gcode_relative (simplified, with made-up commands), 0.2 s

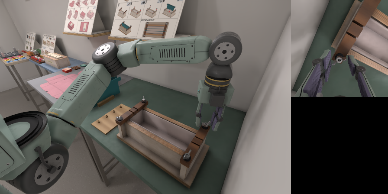R 643 -281 141, 0 0 -100, -47 89 0, 39. Base. Camera 252 -349 478, 64 55 -54, 62 -78 -5

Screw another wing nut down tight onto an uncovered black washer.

G91 G1 X0.0 Y0.0 Z0.0 A0.4 B-0.3 C24.9 S39.0
